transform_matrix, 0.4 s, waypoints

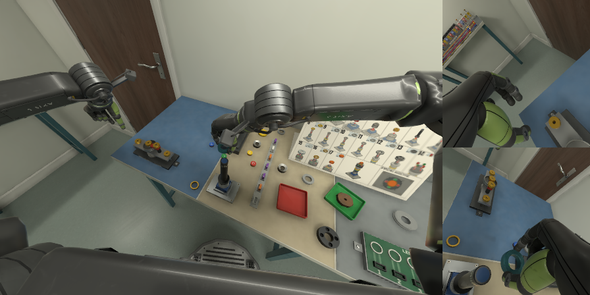R 397 33 188, 1 2 -100, 63 77 2, 22, tips 15 21 124, 15 71 125, 6 45 63, -10 42 56, -22 41 51. L 482 439 174, 0 0 -100, -51 -86 0, 41, tips 15 -19 124, 24 -74 125, 6 -75 125, -10 -40 66, -22 -39 60. Base. Head 6 50. Camera 99 10 544, 63 6 -77, 10 -99 0
right matrix: -0.773 0.635 0.009 0.397 0.635 0.772 0.023 0.033 0.008 0.023 -1.000 0.188; gripper: 0.022; thumb: 0.015 0.021 0.124; index: 0.015 0.071 0.125; middle: 0.006 0.045 0.063; ring: -0.010 0.042 0.056; little: -0.022 0.041 0.051
left matrix: 0.862 -0.507 -0.005 0.482 -0.507 -0.862 0.004 0.439 -0.006 -0.001 -1.000 0.174; gripper: 0.041; thumb: 0.015 -0.019 0.124; index: 0.024 -0.074 0.125; middle: 0.006 -0.075 0.125; ring: -0.010 -0.040 0.066; little: -0.022 -0.039 0.060
base: 0.000 0.000 0.000
head: 0.101 0.880

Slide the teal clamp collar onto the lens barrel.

right matrix: -0.773 0.634 0.002 0.360 0.634 0.773 0.019 0.006 0.011 0.016 -1.000 0.213; gripper: 0.007; thumb: 0.016 0.035 0.121; index: 0.017 0.059 0.122; middle: 0.006 0.044 0.063; ring: -0.011 0.042 0.056; little: -0.021 0.041 0.051
left matrix: 0.862 -0.507 -0.004 0.482 -0.507 -0.862 0.006 0.439 -0.006 -0.003 -1.000 0.174; index: 0.024 -0.075 0.125; middle: 0.006 -0.076 0.126; little: -0.021 -0.040 0.059
base: 0.000 0.001 0.000
head: 0.095 0.879
